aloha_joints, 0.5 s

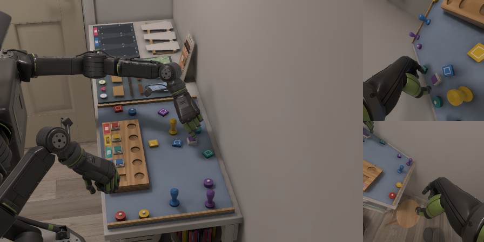R joints 105 93 -72 137 -96 89 -130, 341 -349 1022, 1 0 -100, 99 -12 1, 27, tips 15 18 125, 15 76 126, 7 44 74, -10 40 66, -22 39 60. L joints 76 15 -64 52 88 -62 -68, 665 41 871, 37 1 -93, -3 100 0, 26, tips 15 -18 124, 15 -75 125, 6 -44 74, -10 -40 66, -21 -39 60. Torso joints 333. Base. Camera 368 -1354 2046, 14 77 -62, 98 -17 1
[1.325, 0.259, -1.114, 0.902, 1.528, -1.084, -1.188, 0.27, 0.015, -0.018, 0.124, 0.015, -0.075, 0.125, 0.006, -0.044, 0.074, -0.010, -0.040, 0.066, -0.021, -0.039, 0.060, 1.826, 1.623, -1.250, 2.386, -1.669, 1.554, -2.275, 0.28, 0.015, 0.018, 0.125, 0.015, 0.076, 0.126, 0.007, 0.044, 0.074, -0.010, 0.040, 0.066, -0.022, 0.039, 0.060, 0.333, 0.000, 0.000, 0.000]

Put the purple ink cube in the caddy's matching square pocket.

[1.310, 0.253, -1.110, 0.885, 1.526, -1.072, -1.214, 0.28, 0.015, -0.018, 0.124, 0.015, -0.075, 0.125, 0.006, -0.044, 0.075, -0.010, -0.041, 0.067, -0.021, -0.038, 0.060, 1.830, 1.728, -1.225, 2.346, -1.624, 1.545, -2.406, 0.27, 0.015, 0.018, 0.125, 0.015, 0.076, 0.126, 0.007, 0.044, 0.074, -0.010, 0.040, 0.065, -0.021, 0.039, 0.060, 0.334, 0.000, 0.000, 0.000]
